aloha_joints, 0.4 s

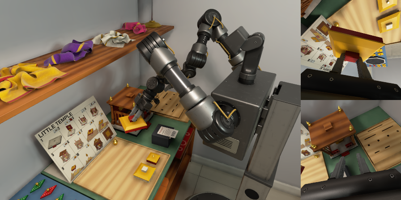R joints 136 2 -118 134 -66 -13 -140, 487 -94 309, 64 -4 -77, -6 -100 0, 34. L joints 130 -1 -133 118 -74 9 72, 506 218 262, 32 53 -79, -86 51 0, 35. Torso joints 724. Base. Camera -88 866 884, 51 -69 -51, -80 -60 0
[2.264, -0.025, -2.322, 2.061, -1.288, 0.160, 1.262, 0.32, 2.379, 0.033, -2.064, 2.332, -1.157, -0.220, -2.443, 0.31, 0.724, 0.000, 0.000, 0.000]

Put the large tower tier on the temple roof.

[2.321, -0.099, -2.281, 1.821, -1.233, 0.156, 0.860, 0.00, 2.379, 0.034, -2.065, 2.333, -1.157, -0.223, -2.443, 0.31, 0.724, 0.000, 0.000, 0.000]
